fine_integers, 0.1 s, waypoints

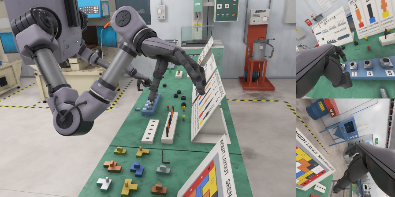R 483 -506 468, 3 -57 -82, 96 -23 19, 96, tips 15 -12 123, 26 105 124, 5 106 125, -16 106 122, -40 102 103. L 356 493 110, 14 -12 -98, -96 -27 -10, 20, tips 16 -22 108, 23 -71 110, 5 -43 74, -11 -40 66, -27 -38 59. Base. Camera 444 -1020 666, -5 93 -38, 100 3 -6
48255,-50564,46813,20837,15494,-4606,9600,1503,-1196,12309,2592,10541,12444,500,10617,12531,-1610,10617,12175,-3972,10201,10319,35558,49254,11012,24790,-18940,2830,1976,1559,-2226,10836,2309,-7095,10952,500,-4309,7424,-1131,-4017,6624,-2715,-3810,5941,0,0,0

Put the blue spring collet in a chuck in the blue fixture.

48294,-50559,46805,20881,15566,-4567,9600,1500,-1194,12310,2592,10539,12445,500,10616,12531,-1610,10615,12175,-3972,10200,10320,33614,47199,10012,26196,-16735,3335,1952,1554,-2238,10817,2292,-6808,10937,500,-4416,7342,-1133,-4023,6442,-2715,-3710,5941,11,-56,0
